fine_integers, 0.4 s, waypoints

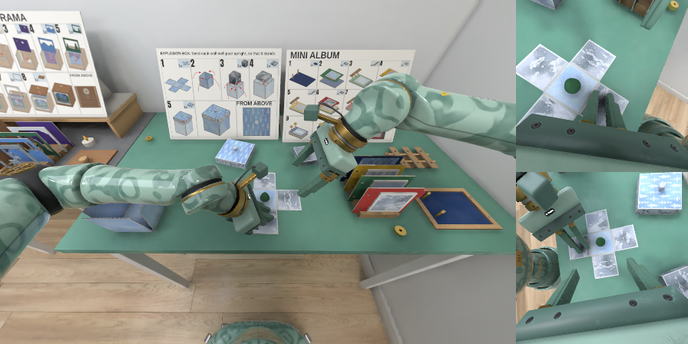R 458 -103 945, -1 50 -87, 100 0 -1, 86. L 403 -24 857, 20 -56 -80, -94 -34 0, 14. Base. Head 0 49. Camera 191 -1 1263, 66 0 -75, 0 -100 0
45781,-10338,94474,-19278,-19254,-5058,8626,40320,-2424,85686,21919,-15450,7216,1374,0,0,0,-21,8485

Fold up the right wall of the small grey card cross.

45606,-8744,91619,-19344,-19266,-5185,8626,40240,-485,85162,22057,-15479,7014,1381,1,-20,0,-45,8486
